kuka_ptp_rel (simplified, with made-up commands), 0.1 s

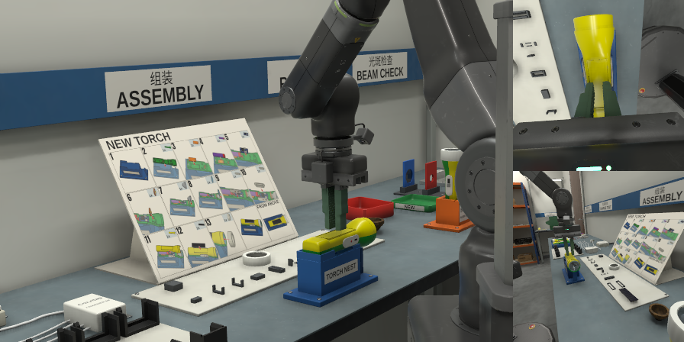R joints -41 36 99 -1 45 -103, 431 232 919, 0 -1 -100, -58 -81 0, 12. Torso joints 478. Base. Camera -919 222 1240, 98 11 -16, 10 -99 -4

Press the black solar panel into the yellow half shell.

PTP_REL {A1 0.09, A2 0.42, A3 -0.83, A4 -3.56, A5 0.05, A6 2.41}
GRIP(36.0)
